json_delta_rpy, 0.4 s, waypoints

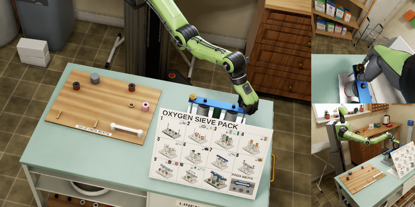R 756 -130 149, 0 0 -100, 100 6 0, 21, tips 15 21 125, 15 73 125, 6 43 74, -10 40 66. Base. Camera 1391 -1108 1500, -49 39 -78, 58 81 4

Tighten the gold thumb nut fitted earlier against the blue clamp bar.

{"arm": {"position": {"x": -9.0, "y": -7.7, "z": 24.6}, "rotation": {"roll": 0.0, "pitch": -0.1, "yaw": -1.1}, "grip": 0.21, "thumb": {"thumb_x": -1.0, "thumb_y": 1.1, "thumb_z": 0.2}, "index": {"index_x": -1.0, "index_y": -1.0, "index_z": 1.0}, "middle": {"middle_x": 0.0, "middle_y": 0.1, "middle_z": 0.2}, "ring": {"ring_x": 0.0, "ring_y": 0.0, "ring_z": 0.1}}}
